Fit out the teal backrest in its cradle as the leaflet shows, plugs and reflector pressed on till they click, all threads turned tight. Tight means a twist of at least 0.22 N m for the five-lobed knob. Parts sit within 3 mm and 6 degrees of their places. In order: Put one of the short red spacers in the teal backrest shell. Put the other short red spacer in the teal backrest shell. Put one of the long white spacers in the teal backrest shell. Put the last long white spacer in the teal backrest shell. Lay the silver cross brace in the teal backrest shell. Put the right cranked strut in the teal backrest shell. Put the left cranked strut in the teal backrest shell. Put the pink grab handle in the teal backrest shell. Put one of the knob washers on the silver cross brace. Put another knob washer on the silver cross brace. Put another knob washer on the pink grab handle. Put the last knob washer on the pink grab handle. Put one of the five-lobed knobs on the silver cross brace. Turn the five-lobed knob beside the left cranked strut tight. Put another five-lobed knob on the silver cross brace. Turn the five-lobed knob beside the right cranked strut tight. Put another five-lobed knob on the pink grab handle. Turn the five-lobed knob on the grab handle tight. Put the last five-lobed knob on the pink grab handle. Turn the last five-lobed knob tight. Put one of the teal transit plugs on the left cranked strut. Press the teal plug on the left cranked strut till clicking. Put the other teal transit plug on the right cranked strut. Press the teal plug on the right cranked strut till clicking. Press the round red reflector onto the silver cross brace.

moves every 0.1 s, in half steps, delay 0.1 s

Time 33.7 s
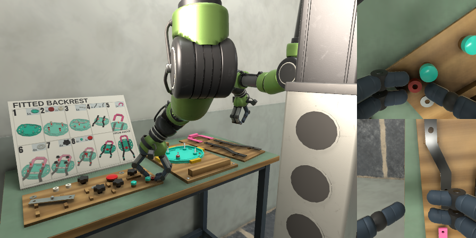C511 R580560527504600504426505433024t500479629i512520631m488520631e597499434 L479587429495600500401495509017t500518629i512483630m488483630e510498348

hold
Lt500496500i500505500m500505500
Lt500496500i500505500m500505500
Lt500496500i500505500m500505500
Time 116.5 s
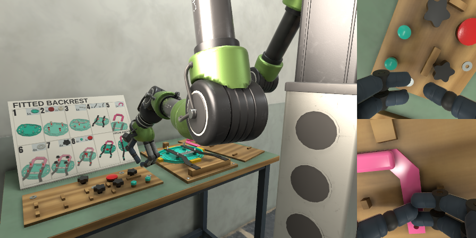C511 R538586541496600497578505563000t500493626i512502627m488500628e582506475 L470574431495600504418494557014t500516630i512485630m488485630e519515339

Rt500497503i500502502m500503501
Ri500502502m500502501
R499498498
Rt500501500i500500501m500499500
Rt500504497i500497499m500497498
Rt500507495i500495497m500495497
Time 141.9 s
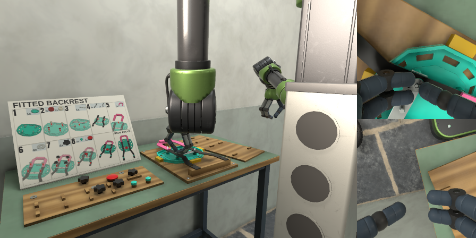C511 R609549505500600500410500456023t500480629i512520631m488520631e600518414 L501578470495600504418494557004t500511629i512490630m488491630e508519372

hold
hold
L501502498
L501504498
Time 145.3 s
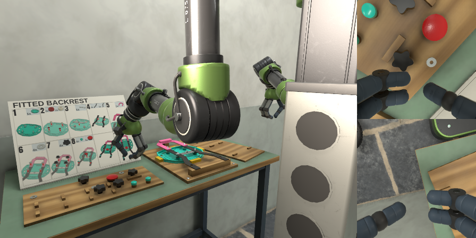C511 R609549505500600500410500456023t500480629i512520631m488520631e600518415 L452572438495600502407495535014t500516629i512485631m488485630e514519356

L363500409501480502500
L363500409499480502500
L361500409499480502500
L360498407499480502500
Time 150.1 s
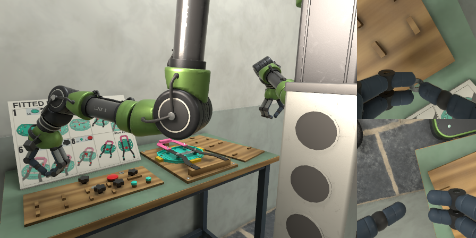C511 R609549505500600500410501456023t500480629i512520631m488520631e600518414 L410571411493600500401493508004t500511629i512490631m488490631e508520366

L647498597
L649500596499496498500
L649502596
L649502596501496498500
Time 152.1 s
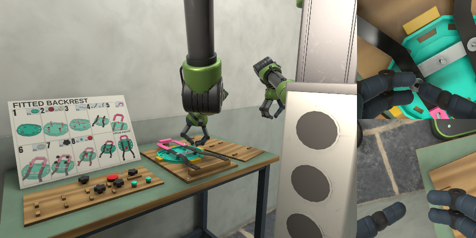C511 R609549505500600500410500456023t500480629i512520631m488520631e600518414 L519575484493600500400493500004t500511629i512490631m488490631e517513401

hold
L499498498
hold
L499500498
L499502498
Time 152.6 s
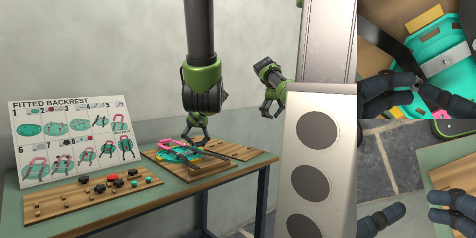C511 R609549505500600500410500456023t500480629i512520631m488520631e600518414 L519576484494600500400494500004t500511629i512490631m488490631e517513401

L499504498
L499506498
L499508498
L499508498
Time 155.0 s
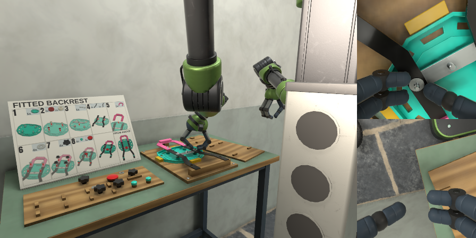C511 R609549505500600500410500456023t500480629i512520631m488520631e600518414 L519579483494600500400494499015t500517629i512485630m488485630e517512401

L457442473500490500500
L419452451500480500500
L386474429500470500500
L368490418500466500500
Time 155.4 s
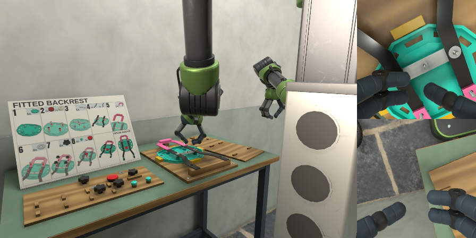C511 R609549505500600500410500456023t500480629i512520631m488520631e600518414 L508571477494600499401494490015t500517629i512485630m488485630e513515394

L361496416500464500500
L361498416500466500500
L361500416500466500500
L363500415501466502500
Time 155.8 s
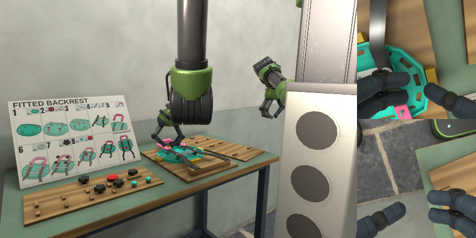C511 R609549505500600500410500456023t500480629i512520631m488520631e600518414 L485571463495600498405495470015t500517629i512485630m488485630e507518383

L363500415499464502500
L363500415499464502500
L369508422499466502500
L383524428499472502500
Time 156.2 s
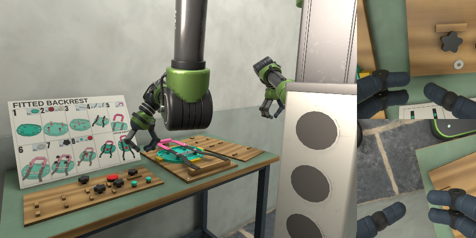C511 R609549505500600500410500456023t500480629i512520631m488520631e600518414 L462571449496600497413495451015t500517629i512485630m488485630e505519377

L412538447501478502500
L446550466
L477546484501494502500
L494530493
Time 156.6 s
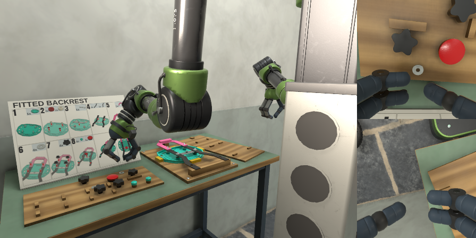C511 R609549505500600500410500456023t500480629i512520631m488520631e600518414 L450578442496600497418495443015t500517629i512485630m488485630e503519376

L499512498
hold
hold
L499502498500508500500
L499508498500514500500
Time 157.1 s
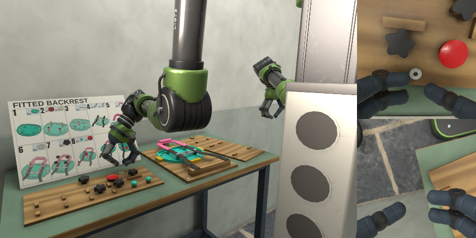C511 R609549505500600500410500456023t500480629i512520631m488520631e600518414 L450580442495600497418494443015t500517629i512485630m488485630e503519376

L501520498500516500500
L501530498500512500500
L501536498
L501534498
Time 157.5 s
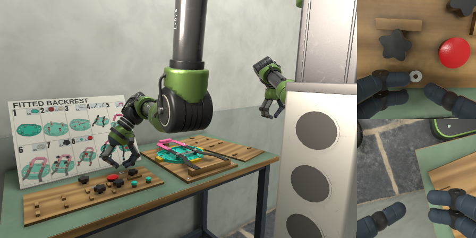C511 R609549505500600500410500456023t500480629i512520631m488520631e600518414 L450584442495600497414494450015t500517629i512485630m488485630e504519375

L499524498
hold
hold
Lt500496501i500504501m500503501
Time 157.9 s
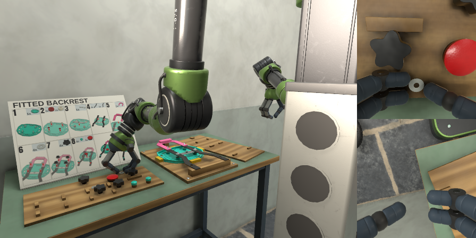C511 R609549505500600500410500456023t500480629i512520631m488520631e600518414 L450587442495600497414494450015t500517629i512485630m488485630e504519375

Lm500504501
Lt500495500i500505500m500504500
Lt500494500i500505500m500505500
Li500505500m500505500
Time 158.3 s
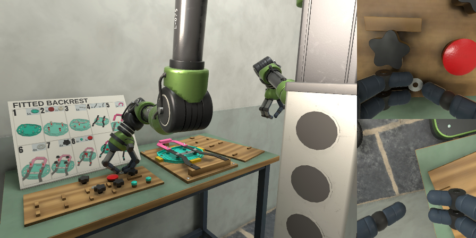C511 R609549505500600500410500456023t500480629i512520631m488520631e600518414 L450587442495600497414494450008t500514630i512489631m488488631e504519375

Lt500495500i500505500m500505500
Lt500499500i500501500m500501500
Lt500497498i500502498m500501498
Lt500495496i500503497m500503497
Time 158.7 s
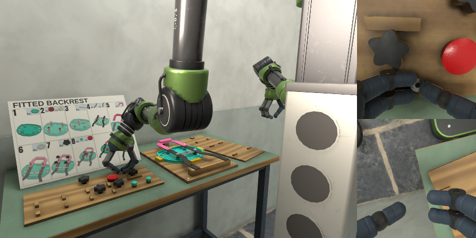C511 R609549505500600500410500456023t500480629i512520631m488520631e600518414 L450587442495600497414494450003t500512630i512492631m488491631e504519375

Lt500493496
Li500504498
L504498499
L504496499
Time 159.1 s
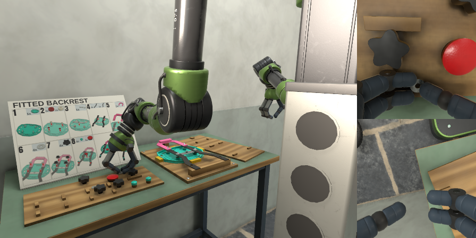C511 R609549505500600500410500456023t500480629i512520631m488520631e600518414 L450587442495600497414494450004t500512629i512491630m488491630e504519375

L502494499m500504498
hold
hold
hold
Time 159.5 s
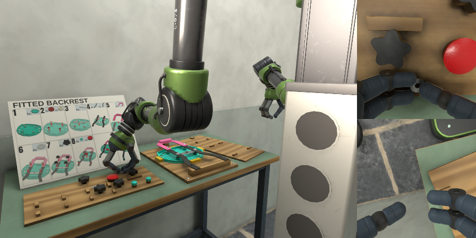C511 R609549505500600500410500456023t500480629i512520631m488520631e600518414 L450586442495600497414494450003t500512630i512491631m488491630e504519375

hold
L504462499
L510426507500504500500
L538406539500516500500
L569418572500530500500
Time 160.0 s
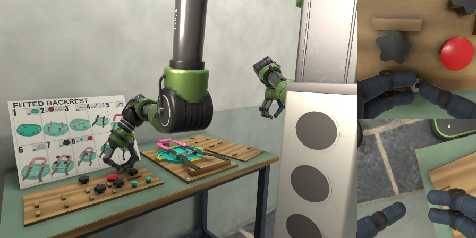C511 R609549505500600500410500456023t500480629i512520631m488520631e600518414 L451579443495600497413494451002t500511629i512492631m488491630e504519375

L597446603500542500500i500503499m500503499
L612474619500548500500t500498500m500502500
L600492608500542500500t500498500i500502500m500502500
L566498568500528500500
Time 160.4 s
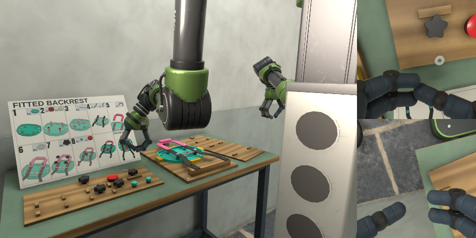C511 R609549505500600500410500456023t500480629i512520631m488520631e600518414 L466571460494600498404493473000t500505627i512495629m488495629e505518383

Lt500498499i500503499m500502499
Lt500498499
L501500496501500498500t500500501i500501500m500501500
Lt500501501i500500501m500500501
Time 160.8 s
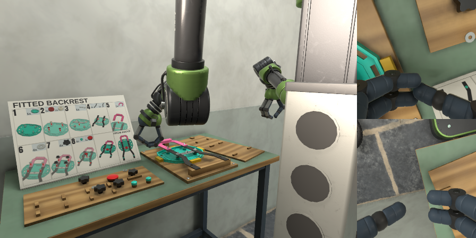C511 R609549505500600500410500456023t500480629i512520631m488520631e600518414 L472571466494600498402493481000t500505627i512496629m488495629e505518385

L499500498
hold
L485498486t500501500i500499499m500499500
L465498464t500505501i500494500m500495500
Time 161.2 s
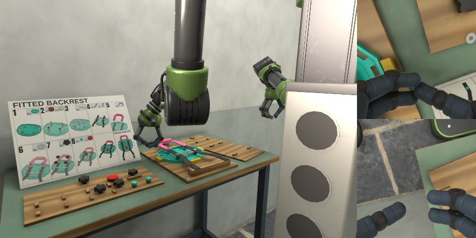C511 R609549505500600500410500456023t500480629i512520631m488520631e600518414 L472571466494600498402494481000t500506628i512496630m488495630e505518385

L436500437500502500500t500509501i500490500m500491500
L413500417t500509501i500491501m500491501
L410512414
L419530424501502502500
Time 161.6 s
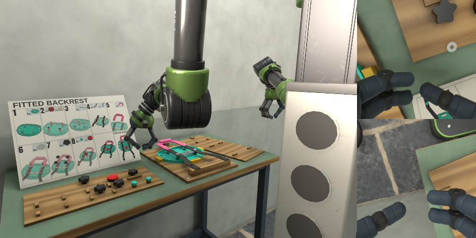C511 R609549505500600500410500456023t500480629i512520631m488520631e600518414 L461571456495600498402494482011t500515629i512487631m488487630e505519376

L445546447
L470552469501502502500i500499500
L490540486
hold
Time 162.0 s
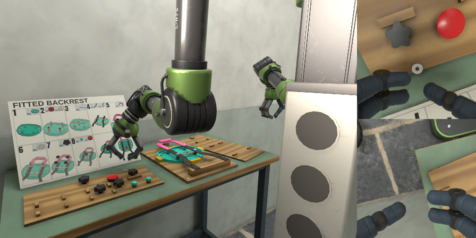C511 R609549505500600500410500456023t500480629i512520631m488520631e600518414 L452578447494600499402494482014t500517629i512485631m488485631e506519372

hold
hold
L499516498
L500530500
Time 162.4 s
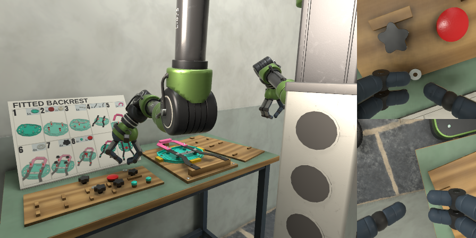C511 R609549505500600500410500456023t500480629i512520631m488520631e600518414 L452580447494600499402494483014t500517629i512485631m488485631e506519371

L500542500
L500538500
L499526498
hold
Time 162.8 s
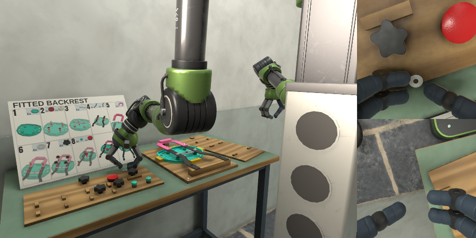C511 R609549505500600500410500456023t500480629i512520631m488520631e600518414 L452586448494600499402494483014t500517629i512485631m488485631e505519372

hold
L501502498t500496500i500504500m500504500
Lt500495500i500505500m500505500
Lt500495500
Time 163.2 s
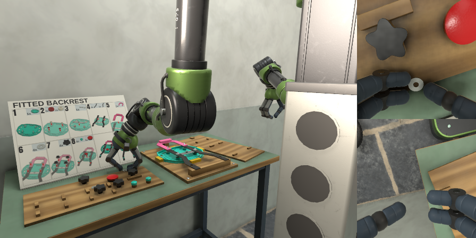C511 R609549505500600500410500456023t500480629i512520631m488520631e600518414 L452587448494600499402494483011t500515629i512486630m488487630e505519372

Lt500495500i500505500m500505500
Lt500495500i500505500m500505500
Lt500499500i500501500m500501500
Lt500498498i500502498m500502498
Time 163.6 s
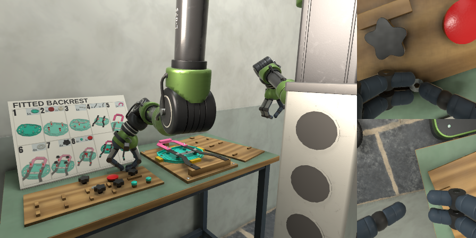C511 R609549505500600500410500456023t500480629i512520631m488520631e600518414 L452587448494600499402494482004t500511630i512490631m488490631e505519373

Lt500496496i500503497m500503497
Lt500494496i500504497m500504497
L501498498i500504498
L501494498
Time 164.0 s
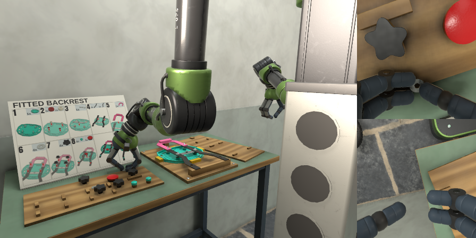C511 R609549505500600500410500456023t500480629i512520631m488520631e600518414 L452587448494600499402494483004t500512629i512490630m488491630e505519373

hold
hold
hold
hold
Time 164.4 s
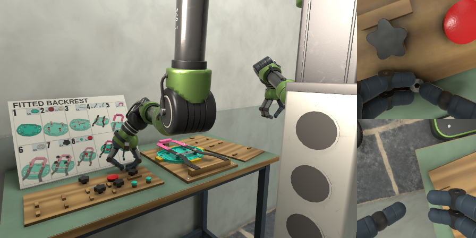C511 R609549505500600500410500456023t500480629i512520631m488520631e600518414 L452587447494600499402494483004t500512629i512490630m488491630e505519372

L502462499
L508430506500502500500
L534408532500506500500
L564414561500512500500
L593442590500518500500
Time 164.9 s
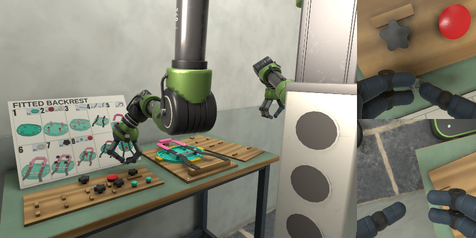C511 R609549505500600500410500456023t500480629i512520631m488520631e600518414 L455576450494600499401494484004t500512629i512490630m488491630e505519373

L608470606499520498500
L617490614499522498500
L617496614501522498500
L612498607502522499500
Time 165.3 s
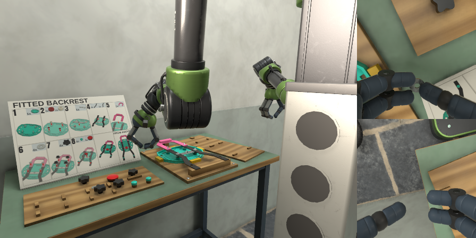C511 R609549505500600500410500456023t500480629i512520631m488520631e600518414 L472571468494600499400494496004t500512629i512490630m488491630e506518385

L601500598502520499500
L578514573500514500500
L549526546499510498500
L525524522
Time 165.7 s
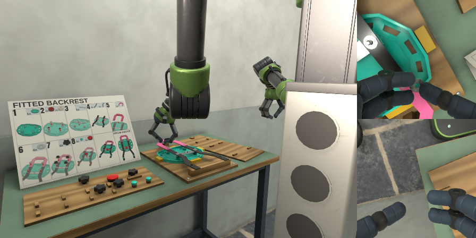C511 R609549505500600500410500456023t500480629i512520631m488520631e600518414 L489573485493600500400493507004t500512629i512490630m488491630e508514397

hold
L502502499
L499500496502500499500
hold
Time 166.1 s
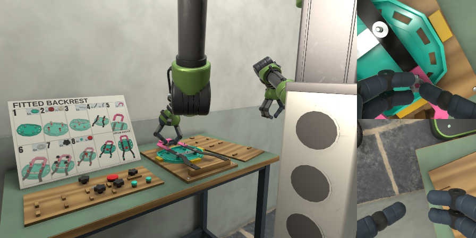C511 R609549505500600500410500456023t500480629i512520631m488520631e600518414 L490574486494600500401494508004t500512629i512490630m488491630e509514398

hold
hold
L498502499
L498504499
L499506496
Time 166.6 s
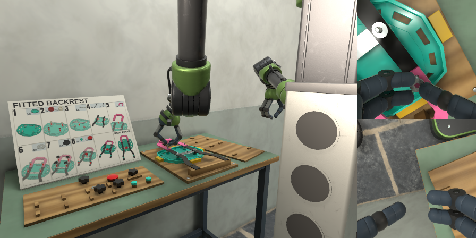C511 R609549505500600500410500456023t500480629i512520631m488520631e600518414 L490575486494600500401494508004t500512629i512490630m488491630e509514398

L499506496
L501508496
L499508498
L499508498
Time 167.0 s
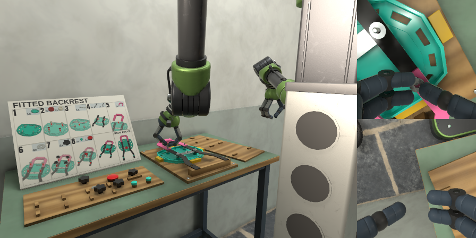C511 R609549505500600500410500456023t500480629i512520631m488520631e600518414 L490576485494600500401494508004t500512629i512490630m488491630e509514398

L499506498
L501506498
L501506498
L499508498
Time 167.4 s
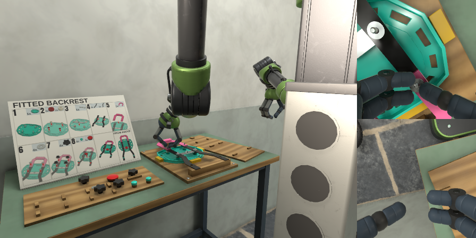C511 R609549505500600500410500456023t500480629i512520631m488520631e600518414 L490578486494600500401494508004t500512629i512490630m488491630e509514398

L499506498
hold
hold
hold
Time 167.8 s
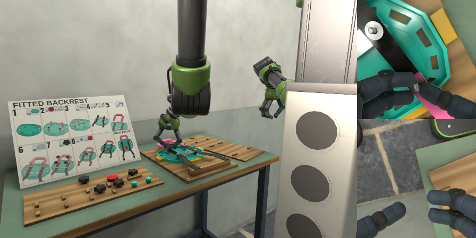C511 R609549505500600500410500456023t500480629i512520631m488520631e600518414 L490579486494600500401494508004t500512629i512490630m488491630e509514398

Lt500497499i500502499m500502499
Lt500499500i500501500m500501500
Lt500502500i500498500m500498500
Lt500503500i500497500m500497500
Lt500505500i500495500m500495500
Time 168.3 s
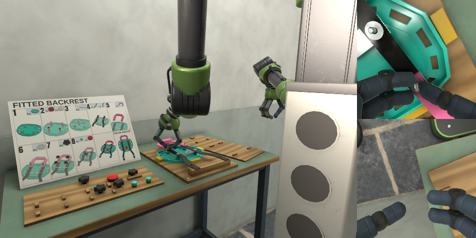C511 R609549505500600500410500456023t500480629i512520631m488520631e600518414 L490579486494600500401494508007t500513629i512489630m488489630e509514398

Lm500495500
Li500497500
hold
L493484492500496500500
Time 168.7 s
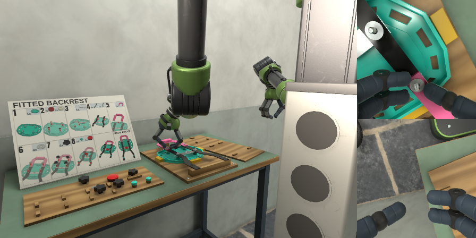C511 R609549505500600500410500456023t500480629i512520631m488520631e600518414 L490579486494600500401494508014t500517629i512485630m488485630e509514398

L483456478502488499500
L460444449503468497500
L432456411503444497500
L409480381505426496500
